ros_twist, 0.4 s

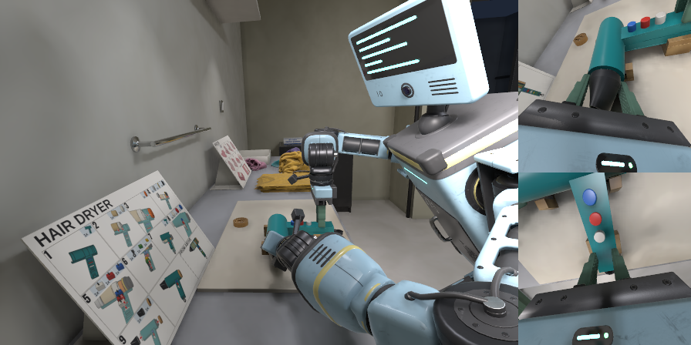R 426 -20 79, 0 0 -100, 14 -99 0, 26. L 544 113 55, 36 -83 -43, -85 -10 -52, 52. Base. Camera 440 749 424, 21 -95 -23, -98 -21 -5

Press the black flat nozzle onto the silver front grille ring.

right_twist: {linear: {x: 0.000, y: 0.000, z: 0.016}, angular: {x: 0.00, y: 0.00, z: 0.00}}
right_gripper: {position: 0.026}
left_twist: {linear: {x: 0.000, y: -0.007, z: 0.001}, angular: {x: 0.00, y: 0.00, z: 0.00}}
left_gripper: {position: 0.068}
cmd_vel: {linear: {x: 0.000, y: 0.001}, angular: {z: 0.003}}
